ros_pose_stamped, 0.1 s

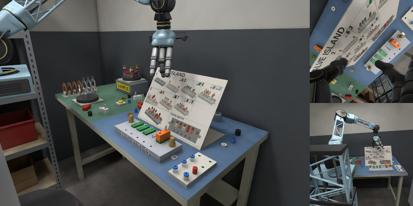R 686 -324 285, 6 0 -100, -74 -67 -5, 70, tips 0 -48 176, 30 123 159, 0 46 178, -30 124 157. Base. Camera 150 -1007 443, 54 77 -35, 82 -57 0
pose: {position: {x: 0.6861, y: -0.3236, z: 0.2847}, orientation: {x: -0.913, y: 0.406, z: -0.029, w: 0.012}}
gripper: {position: 0.0704}
thumb: {thumb_x: 0.0000, thumb_y: -0.0481, thumb_z: 0.1761}
index: {index_x: 0.0303, index_y: 0.1229, index_z: 0.1587}
middle: {middle_x: 0.0000, middle_y: 0.0457, middle_z: 0.1779}
ring: {ring_x: -0.0303, ring_y: 0.1243, ring_z: 0.1571}
base: {forward: 0.0000, left: 0.0000, turn_left: 0.000}

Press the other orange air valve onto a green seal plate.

pose: {position: {x: 0.7278, y: -0.2744, z: 0.3005}, orientation: {x: -0.950, y: 0.308, z: -0.045, w: 0.013}}
gripper: {position: 0.0708}
thumb: {thumb_x: 0.0000, thumb_y: -0.0480, thumb_z: 0.1762}
index: {index_x: 0.0303, index_y: 0.1249, index_z: 0.1567}
middle: {middle_x: 0.0000, middle_y: 0.0464, middle_z: 0.1777}
ring: {ring_x: -0.0303, ring_y: 0.1244, ring_z: 0.1570}
base: {forward: -0.0001, left: 0.0000, turn_left: 0.000}
